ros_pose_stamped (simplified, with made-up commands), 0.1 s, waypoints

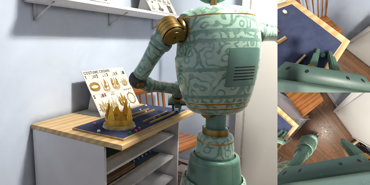R 351 -448 370, 0 0 -100, 0 -100 0, 110. L 413 -51 32, 61 -36 -71, -51 -86 0, 28. Base. Camera -1072 979 438, 88 -45 -17, -46 -89 0
right_pose: {position: {x: 0.3512, y: -0.4477, z: 0.3702}, orientation: {x: 1.000, y: 0.001, z: 0.000, w: 0.000}}
right_gripper: {position: 0.1100}
left_pose: {position: {x: 0.4128, y: -0.0512, z: 0.0320}, orientation: {x: 0.892, y: -0.243, z: 0.368, w: 0.100}}
left_gripper: {position: 0.0275}
base: {forward: 0.0000, left: 0.0000, turn_left: 0.000}

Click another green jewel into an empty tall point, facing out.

right_pose: {position: {x: 0.3518, y: -0.4476, z: 0.3701}, orientation: {x: 1.000, y: 0.001, z: 0.000, w: 0.001}}
left_pose: {position: {x: 0.4126, y: -0.0512, z: 0.0325}, orientation: {x: 0.894, y: -0.239, z: 0.364, w: 0.102}}
left_gripper: {position: 0.0000}
base: {forward: -0.0003, left: -0.0002, turn_left: 0.000}
